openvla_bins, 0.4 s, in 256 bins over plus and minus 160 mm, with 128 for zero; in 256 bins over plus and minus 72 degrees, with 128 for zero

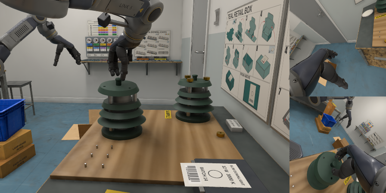R -83 -73 697, -6 92 38, -54 -35 76, 36, tips 15 21 124, 24 72 125, 6 72 126, -10 40 66, -22 39 60. L -383 -166 1073, 0 97 24, -79 15 -60, 96, tips 15 12 123, 21 -106 124, 4 -106 125, -13 -107 122, -28 -104 102. Base. Camera 321, 0 -97 -25

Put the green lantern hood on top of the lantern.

127 141 134 125 129 126 97 128 128 128 128 128 128 128 128 128 128 128 128 128 128 128 128 128 128 128 128 128 255 128 128 128 128 128 128 128 128 128 128 128 128 128 128 128 128 128 128
